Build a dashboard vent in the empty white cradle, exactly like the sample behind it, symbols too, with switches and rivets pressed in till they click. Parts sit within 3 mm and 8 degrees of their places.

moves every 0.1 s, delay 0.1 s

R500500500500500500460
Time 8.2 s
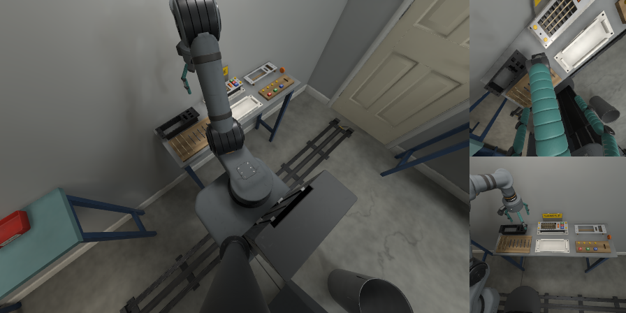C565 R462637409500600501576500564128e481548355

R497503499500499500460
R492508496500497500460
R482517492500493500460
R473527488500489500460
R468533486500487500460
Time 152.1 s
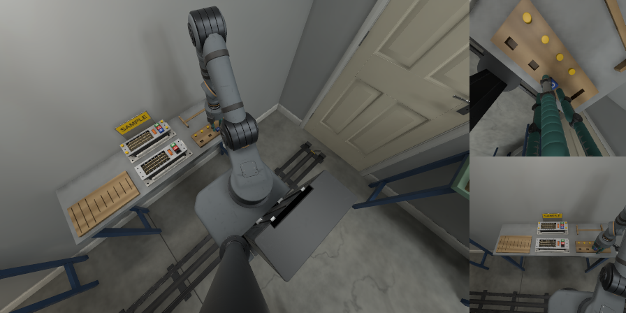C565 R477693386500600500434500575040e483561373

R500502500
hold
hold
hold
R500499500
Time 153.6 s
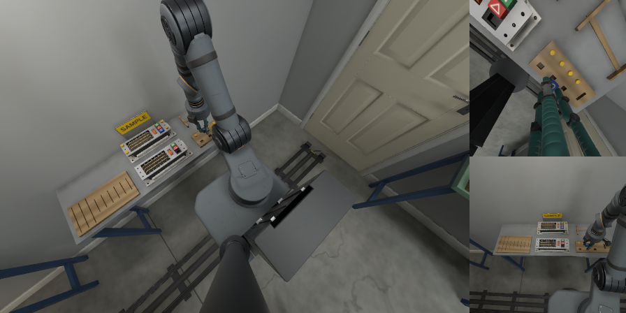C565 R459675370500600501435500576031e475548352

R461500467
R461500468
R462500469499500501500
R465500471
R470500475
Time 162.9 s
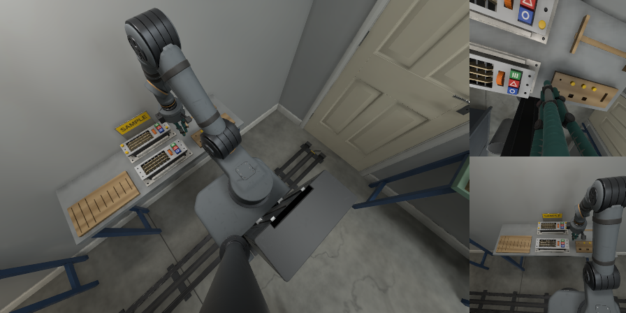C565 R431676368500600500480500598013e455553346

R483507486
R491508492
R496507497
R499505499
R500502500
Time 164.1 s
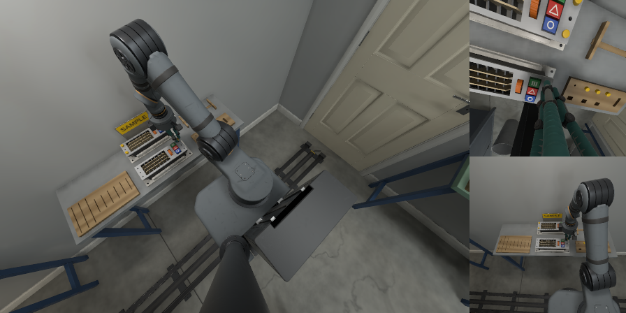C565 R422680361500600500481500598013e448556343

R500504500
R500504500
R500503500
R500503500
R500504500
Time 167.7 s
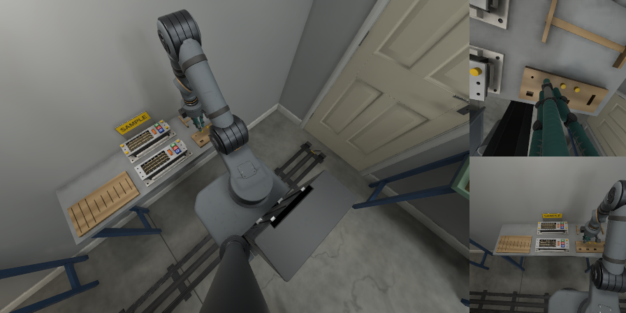C565 R450687384499600500480500598021e466560363

R500509500
R500504500
hold
hold
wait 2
R500504499
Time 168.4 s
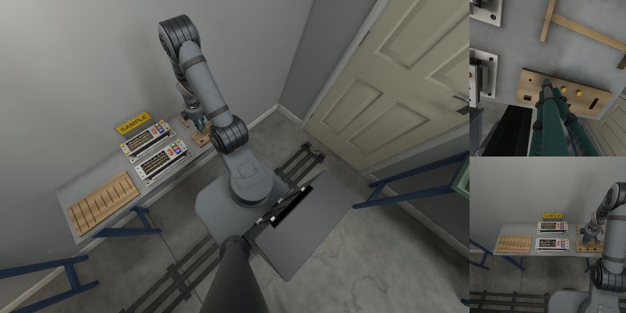C565 R451692385499600500480499598021e465563366

R500508500
R500509500
R500507500500500500479
R500504500
hold
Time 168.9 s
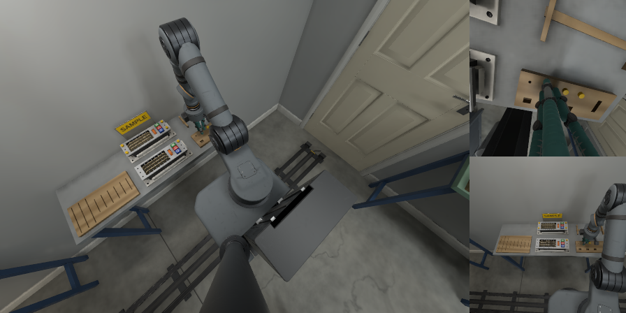C565 R451695385500600500480500598021e463566368

hold
hold
R500501500
R500499500
R500491500
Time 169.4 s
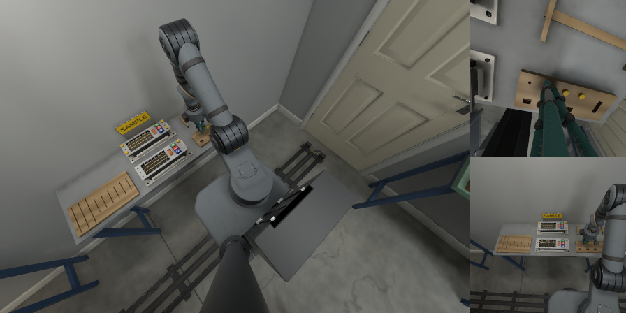C565 R451695385500600500480500598013e463566368

R500481499
R497467494
R492458486
R484464472
R478476460e486480462
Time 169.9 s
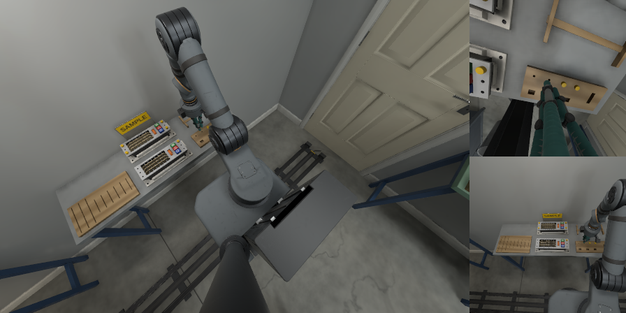C565 R450685383499600501480499598013e467556359

R474489455499501499500
R473497453
R477501458
R480501465
R485503474
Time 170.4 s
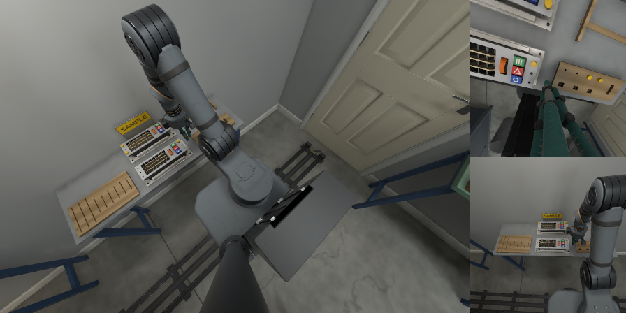C565 R437676360500600501481499598013e457549341

R489507481499500500500
R494508489
R497507496
R500504499
hold
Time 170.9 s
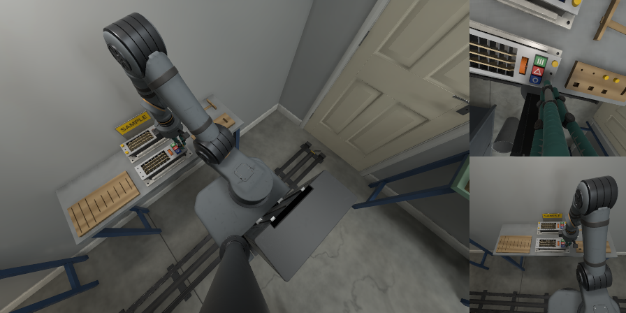C565 R432679350500600500481500598013e450551337

hold
hold
hold
R500501501
R500502501
R500503501
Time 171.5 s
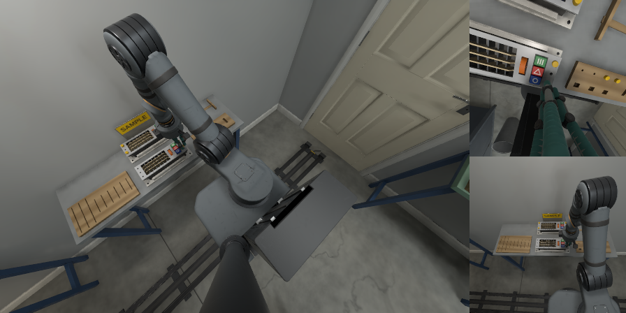C565 R432680351500600500481500598013e450551338

R500504500
R500504500
R500503500
R500503500
R500504500
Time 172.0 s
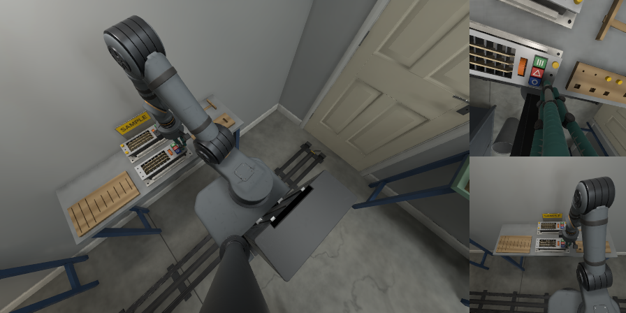C565 R432682351500600500481500598013e449552339

R500504500
R500503500
R500503500
hold
hold
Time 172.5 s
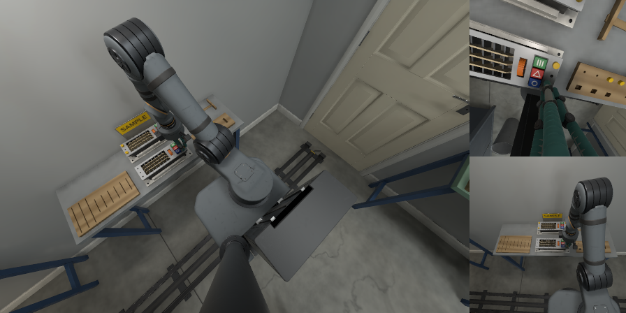C565 R432683351500600500481500598013e448554340

hold
R500503500
R500506500
R500507500
R500506500
R500506500
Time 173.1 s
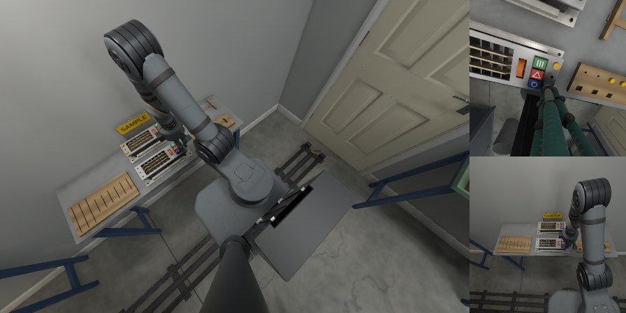C565 R432685351500600500481500598013e447555340

R500506500500500500510
R500503500500500500508
R500499500
R500496500
R501497499
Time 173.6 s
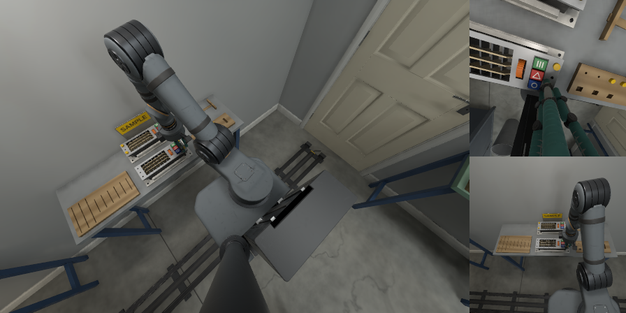C565 R432685351499600500481500598021e447555340

hold
hold
hold
R500493500
R502486503
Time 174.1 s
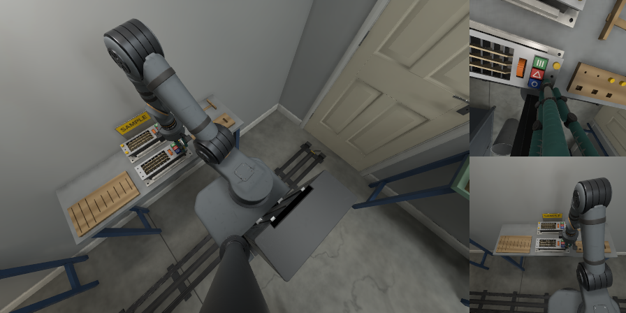C565 R432684350499600500481500598021e447554340

R510487516
R519493530
R525497539
R527499541
R527500540
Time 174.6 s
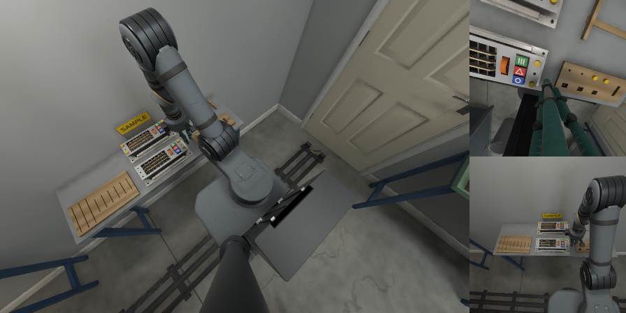C565 R439679362499600500481500598021e457551345

R528501541
R528501541
R527503541501499500500
R523511536
R519519528
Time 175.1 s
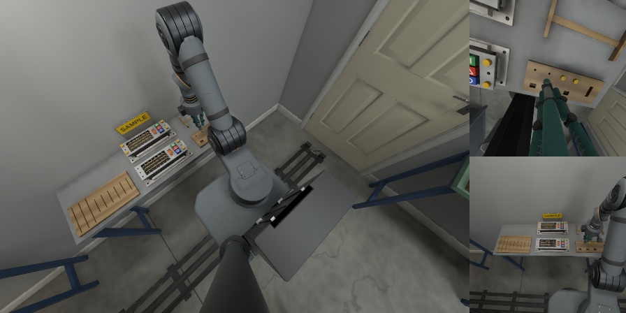C565 R454680384499600500480500598021e470554360

R512523518
R505523508
R501517502
R500510500
R499504500
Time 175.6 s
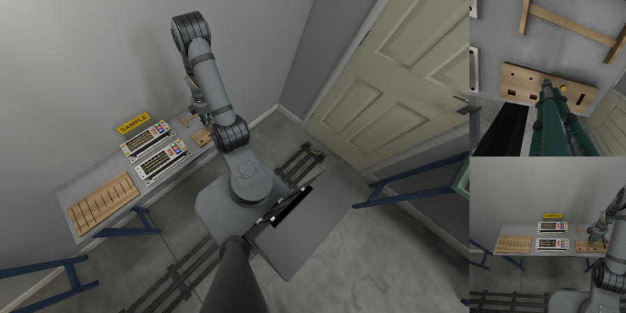C565 R460691392500600500480500598021e472563371

hold
R500500500
hold
hold
R500504500
R500508500
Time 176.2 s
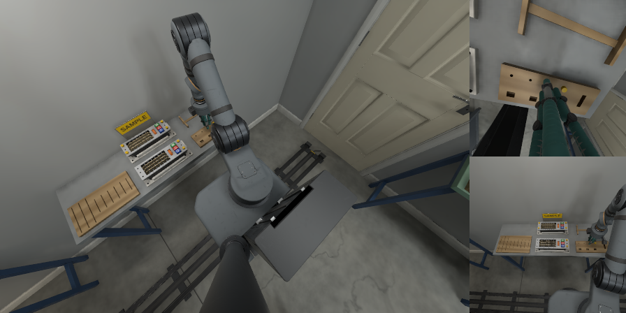C565 R460692393500600501480499598021e471564371

R500509500
R500507500500500500479
hold
R500502500
hold
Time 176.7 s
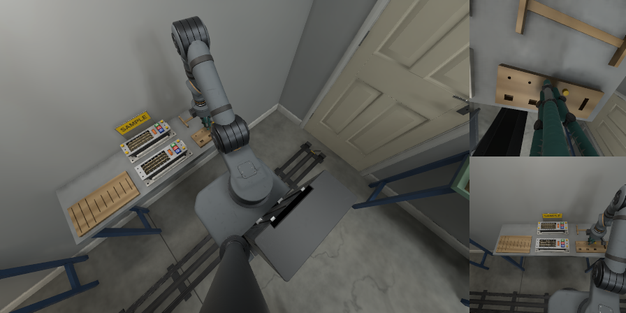C565 R460695393500600501480499598014e470567373

hold
hold
R500499500
R500492500
R499482499
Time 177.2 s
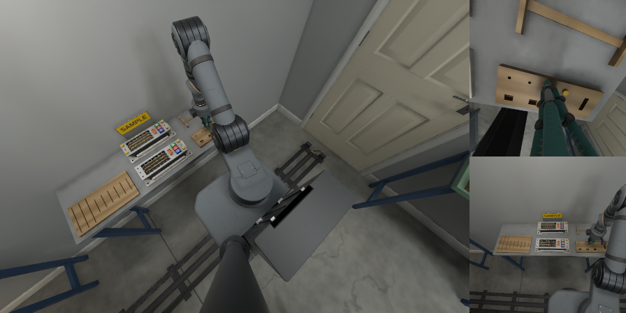C565 R460695392500600501480499598013e470567373

R495468495
R489458490
R478464481
R468475472
R461488466499500499500
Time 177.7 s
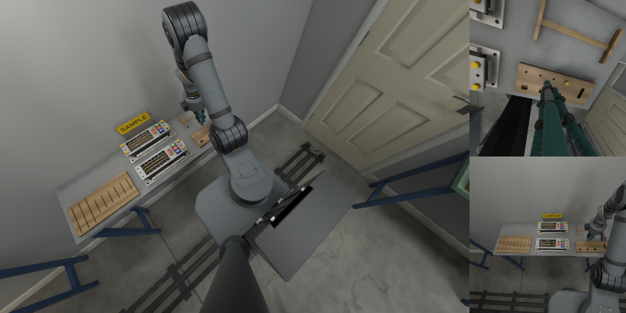C565 R452678387499600501480499598013e471555361

R458496465
R458500465
R458501464
R459500465
R458500464
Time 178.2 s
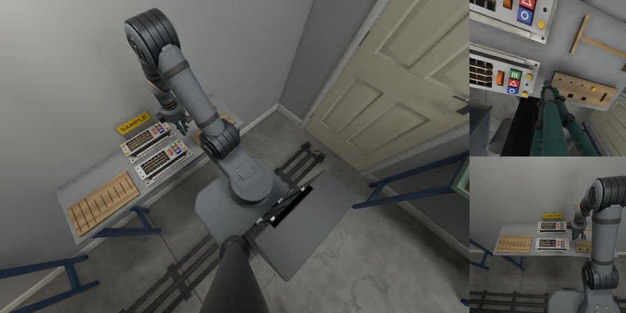C565 R433676369500600501480500598013e456553347

R458500464
R458500465
R458500464
R459500465
R458500464
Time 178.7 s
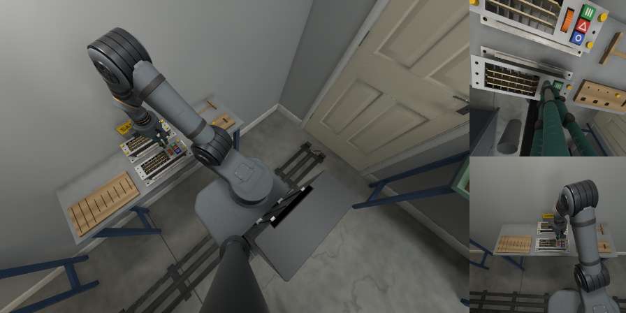C565 R407676348500600500480500598013e441555333

R459500465
R460501466
R461500468500501501500
R464500470
R470501474
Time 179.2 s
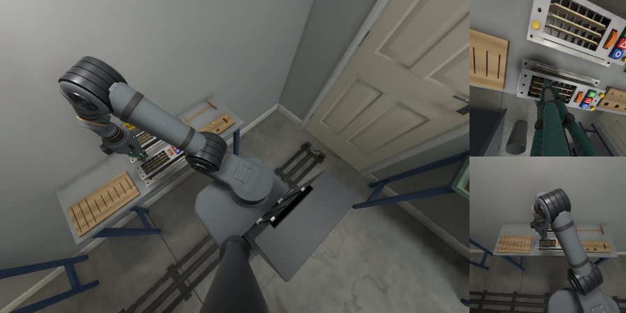C565 R386676329500600500481500598013e428561319

R477504481
R484507487
R491508493
R497507498
R500504500499500500500
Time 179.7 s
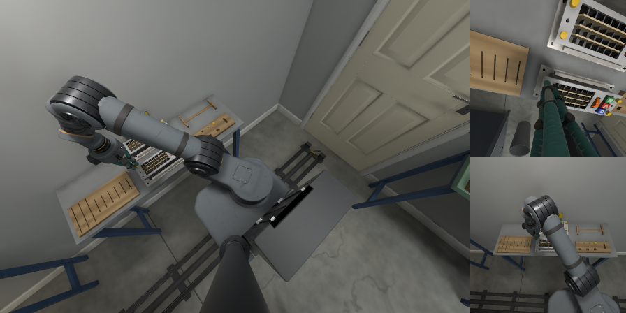C565 R377679321500600500481500598013e421566313

hold
hold
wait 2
R500500500
R499502500
R499503499
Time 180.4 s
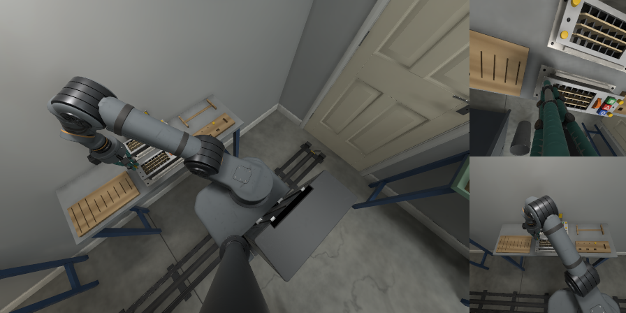C565 R377679321500600499481501598013e421567313

R500504499
R500503500
R500503500
R500503500
R500504500
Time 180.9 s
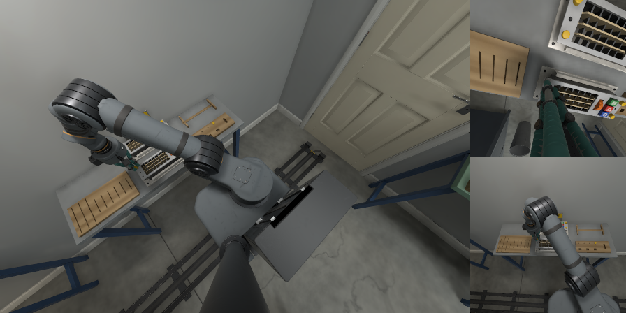C565 R376681321500600500481500598013e420568313

R500504500
R500504500
R500503500
hold
hold
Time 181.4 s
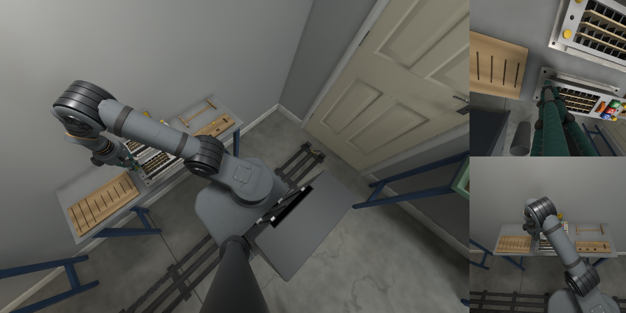C565 R376683321500600499481501598013e419569313

hold
R500503500
R500506500
R500507500
R500508500
hold
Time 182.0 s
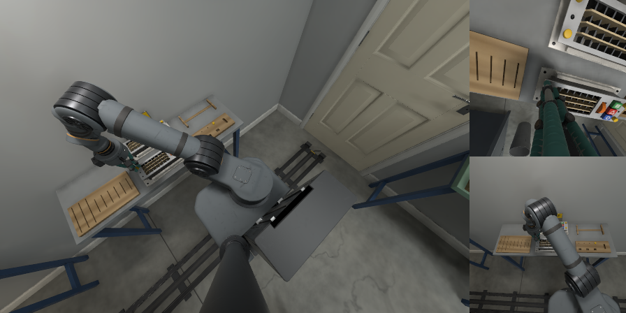C565 R376684321499600500481500598013e418570313

R500507501500500499510
R500504501500500500508
R499500500
R500496500
hold
